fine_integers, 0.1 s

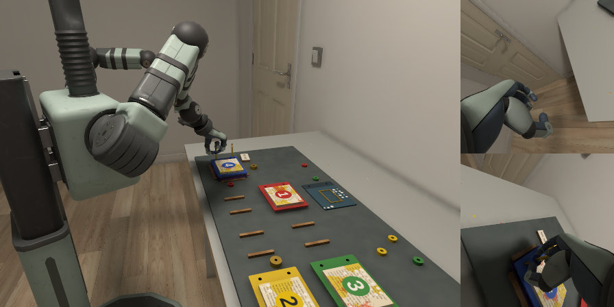R 452 46 56, 0 1 -100, 100 -6 0, 6, tips 15 25 90, 15 51 91, 5 38 52, -9 36 47. L 502 372 135, 0 0 -100, -99 -17 0, 17, tips 14 -19 90, 14 -60 91, 6 -36 63, -8 -34 56. Base. Camera -79 -769 469, 54 74 -39, 80 -60 -2
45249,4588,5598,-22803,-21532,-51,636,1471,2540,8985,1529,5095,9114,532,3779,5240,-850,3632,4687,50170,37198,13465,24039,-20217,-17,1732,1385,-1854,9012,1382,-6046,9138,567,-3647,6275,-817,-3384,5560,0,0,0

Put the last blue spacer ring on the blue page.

45272,4604,4069,-22813,-21541,-80,0,1536,3065,8776,1621,4527,8871,532,3781,5231,-848,3635,4679,50170,37174,13525,24044,-20222,-22,1771,1386,-1833,9012,1358,-6049,9130,565,-3647,6284,-827,-3384,5596,7,5,-2
